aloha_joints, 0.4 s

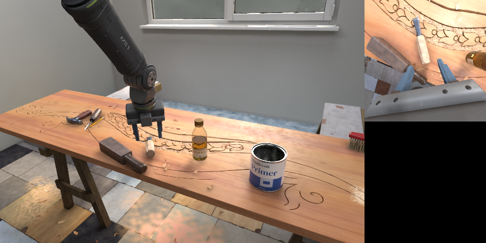R joints -59 65 74 14 28 -39, 341 577 688, 2 26 -97, 100 -8 0, 62. Camera 301 -164 1098, 18 87 -45, 97 -23 -6
[-1.023, 1.134, 1.291, 0.250, 0.494, -0.676, 0.56]

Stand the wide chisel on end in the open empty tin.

[-1.035, 1.235, 1.215, 0.256, 0.468, -0.672, 0.56]
